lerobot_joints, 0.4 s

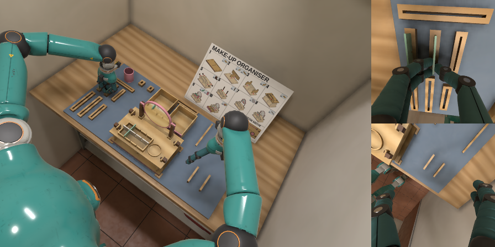R joints 141 58 -105 84 -58 87 -99, 539 -159 245, -1 -2 -100, 83 -56 0, 126, tips 0 -81 142, 12 80 143, -12 79 144. L joints 98 90 -87 97 -83 77 -47, 485 429 46, -3 7 -100, 27 -96 -8, 0, tips 0 9 146, 12 -7 147, -12 -7 147. Torso joints 421. Base. Camera 136 -274 1020, 46 30 -84, 74 -64 17
{"right_j1.pos": 140.9, "right_j2.pos": 58.5, "right_j3.pos": -105.4, "right_j4.pos": 83.5, "right_j5.pos": -57.7, "right_j6.pos": 86.8, "right_j7.pos": -98.6, "right_grip.pos": 100, "right_thumb_x.pos": 0.0, "right_thumb_y.pos": -80.9, "right_thumb_z.pos": 142.2, "right_index_x.pos": 11.5, "right_index_y.pos": 79.5, "right_index_z.pos": 143.5, "right_middle_x.pos": -11.5, "right_middle_y.pos": 79.3, "right_middle_z.pos": 143.6, "left_j1.pos": 98.2, "left_j2.pos": 90.4, "left_j3.pos": -87.5, "left_j4.pos": 97.0, "left_j5.pos": -83.3, "left_j6.pos": 76.7, "left_j7.pos": -46.6, "left_grip.pos": 0, "left_thumb_x.pos": 0.0, "left_thumb_y.pos": 9.3, "left_thumb_z.pos": 145.9, "left_index_x.pos": 11.5, "left_index_y.pos": -7.3, "left_index_z.pos": 146.9, "left_middle_x.pos": -11.5, "left_middle_y.pos": -7.2, "left_middle_z.pos": 147.3, "t1.pos": 421.2, "forward.pos": 0.0, "left.pos": 0.0, "turn_left.pos": 0.0}

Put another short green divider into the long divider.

{"right_j1.pos": 140.9, "right_j2.pos": 58.5, "right_j3.pos": -105.4, "right_j4.pos": 83.5, "right_j5.pos": -57.7, "right_j6.pos": 86.8, "right_j7.pos": -98.7, "right_grip.pos": 100, "right_thumb_x.pos": 0.0, "right_thumb_y.pos": -80.8, "right_thumb_z.pos": 142.4, "right_index_x.pos": 11.5, "right_index_y.pos": 79.5, "right_index_z.pos": 143.5, "right_middle_x.pos": -11.5, "right_middle_y.pos": 80.1, "right_middle_z.pos": 143.3, "left_j1.pos": 99.9, "left_j2.pos": 91.4, "left_j3.pos": -86.1, "left_j4.pos": 97.2, "left_j5.pos": -82.3, "left_j6.pos": 79.7, "left_j7.pos": -47.1, "left_grip.pos": 0, "left_thumb_x.pos": 0.0, "left_thumb_y.pos": -20.3, "left_thumb_z.pos": 126.4, "left_index_x.pos": 11.5, "left_index_y.pos": 15.3, "left_index_z.pos": 133.8, "left_middle_x.pos": -11.5, "left_middle_y.pos": 17.2, "left_middle_z.pos": 132.8, "t1.pos": 421.3, "forward.pos": 0.0, "left.pos": 0.1, "turn_left.pos": 0.0}
